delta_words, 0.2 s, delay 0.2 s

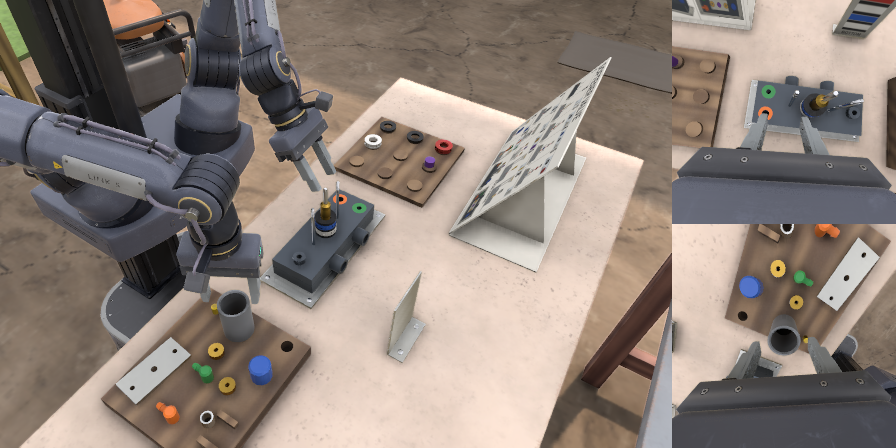R -158 674 473, 0 100 0, -100 0 4, 66. L -20 677 749, 43 87 -25, -50 0 -87, 45. Base. Camera 806, 1 73 68, 100 -1 0

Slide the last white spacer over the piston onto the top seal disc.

R right 0 tipaway 0 L right 45 down 19 away 93 ccw 5 open 10 B500500500
